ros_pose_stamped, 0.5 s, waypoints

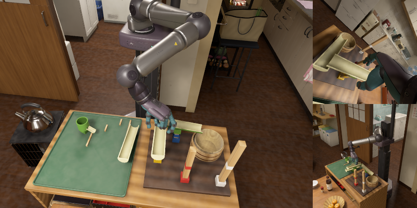R 579 192 244, 18 2 -98, 4 100 3, 63, tips 15 8 124, 23 86 126, 6 86 125, -10 41 65, -21 39 59. Base. Camera 1071 245 853, -71 -10 -70, -18 98 4
pose: {position: {x: 0.5788, y: 0.1916, z: 0.2438}, orientation: {x: 0.022, y: 0.996, z: 0.013, w: 0.091}}
gripper: {position: 0.0631}
thumb: {thumb_x: 0.0152, thumb_y: 0.0078, thumb_z: 0.1244}
index: {index_x: 0.0235, index_y: 0.0859, index_z: 0.1256}
middle: {middle_x: 0.0064, middle_y: 0.0858, middle_z: 0.1250}
ring: {ring_x: -0.0097, ring_y: 0.0407, ring_z: 0.0652}
little: {little_x: -0.0214, little_y: 0.0390, little_z: 0.0589}
base: {forward: 0.0000, left: 0.0000, turn_left: 0.000}

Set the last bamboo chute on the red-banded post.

pose: {position: {x: 0.5570, y: 0.1504, z: 0.2425}, orientation: {x: 0.355, y: 0.926, z: 0.053, w: 0.114}}
gripper: {position: 0.0630}
thumb: {thumb_x: 0.0153, thumb_y: 0.0079, thumb_z: 0.1244}
index: {index_x: 0.0235, index_y: 0.0860, index_z: 0.1255}
middle: {middle_x: 0.0064, middle_y: 0.0857, middle_z: 0.1250}
ring: {ring_x: -0.0097, ring_y: 0.0407, ring_z: 0.0650}
little: {little_x: -0.0212, little_y: 0.0391, little_z: 0.0589}
base: {forward: 0.0000, left: 0.0004, turn_left: 0.000}
